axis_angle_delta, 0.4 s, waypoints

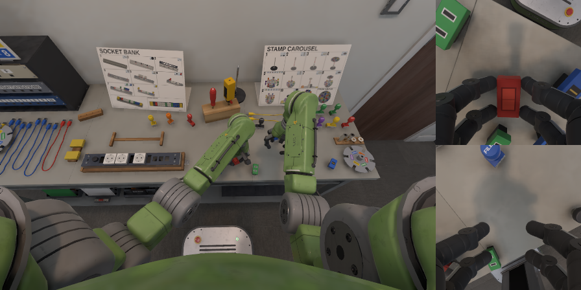R 466 -259 125, 0 0 -100, -51 -86 0, 39, tips 18 -28 146, 18 27 147, -18 27 147, -18 -28 147. L 448 -86 43, 0 0 -100, -40 91 0, 24, tips 19 20 147, 18 -20 147, -18 -20 147, -18 20 147. Base. Camera 100 -3 794, 49 -1 -87, -2 -100 0

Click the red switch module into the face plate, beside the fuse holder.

right position: 0.0 0.0 0.0; gripper: 3.9; thumb: 0.0 0.1 0.0; index: 0.0 0.0 0.0; middle: 0.0 0.0 0.0; ring: 0.0 0.0 0.0
left position: 0.0 4.2 8.4; rotation: 0.00 0.01 1.00 11.9; gripper: 0.8; thumb: 0.0 -0.2 -0.1; index: 0.0 0.2 -0.1; middle: 0.0 0.2 0.0; ring: 0.0 -0.2 -0.1
base: 0.0 0.0 0.0
